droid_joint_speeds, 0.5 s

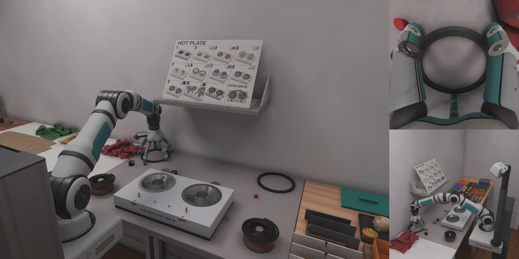R joints -15 53 60 -1 67 15, 742 160 11, 0 0 -100, 100 0 0, 158, tips 0 -94 144, 90 -29 144, 56 76 144, -56 76 144, -90 -29 144. Torso joints 594. Base. Camera -315 -622 609, 84 43 -33, 45 -89 -1

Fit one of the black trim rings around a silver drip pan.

[0.00, 0.00, 0.00, 0.00, 0.00, 0.00, 0.06, 0.000, 0.010, 0.004, -0.015, 0.005, 0.006, -0.008, -0.012, 0.004, 0.007, -0.010, 0.004, 0.013, 0.005, 0.005, 0.000, 0.000, 0.000, 0.000]
